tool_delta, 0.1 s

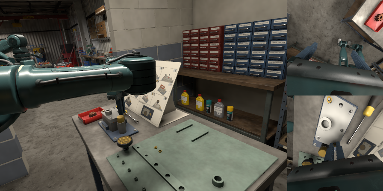R -127 295 672, 0 100 0, 37 0 93, 9. L -587 163 815, 0 100 0, 82 0 -58, 110. Base. Camera 376, -3 33 94, 99 10 0

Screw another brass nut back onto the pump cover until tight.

R499500501500500500515 L500500500 B500500500
